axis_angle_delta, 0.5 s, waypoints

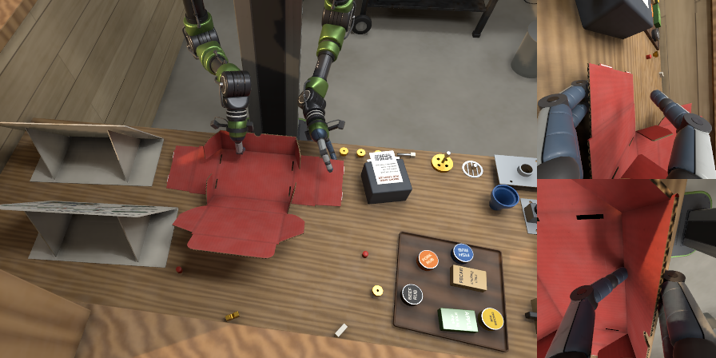R 441 -48 50, -5 1 -100, -100 0 5, 0, tips 0 -6 144, 12 9 146, -12 8 146. L 505 240 56, 81 37 -46, 55 -19 81, 66, tips 0 42 145, 12 -41 146, -12 -41 146. Base. Camera 1144 141 1057, -50 -8 -86, -8 100 -4

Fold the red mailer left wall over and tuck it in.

right position: -0.7 0.0 -3.5; rotation: -0.06 -1.00 -0.01 10.1; thumb: 0.0 1.8 -1.0; index: 0.0 -1.8 -0.9; middle: 0.0 -1.8 -1.0
left position: -0.2 -0.1 0.3; gripper: 6.6; thumb: 0.0 0.0 0.0; middle: 0.0 0.1 0.0
base: 0.0 0.0 0.0
